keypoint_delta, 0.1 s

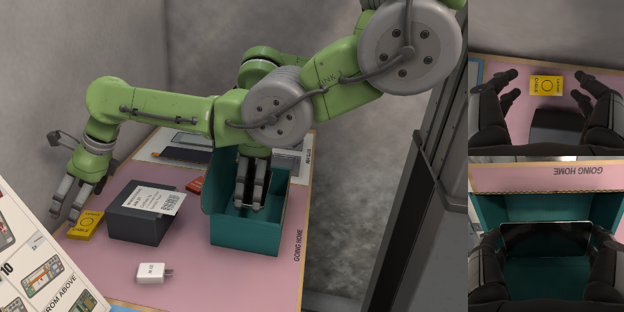R 57 451 667, 0 100 2, -22 2 -98, 126, tips 18 -77 144, 18 78 143, -18 78 144, -18 -77 144. L -310 467 616, -42 91 6, 13 0 99, 91, tips 18 53 146, 18 -53 147, -18 -53 147, -18 53 147. Base. Camera 1342, 1 50 87, 100 -3 0

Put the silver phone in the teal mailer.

R498535497501502492501499501t500505501i500490503m500490503r500512504 L500500500500499496501499505t500500500i500499500m500499500r500501500 B500500500
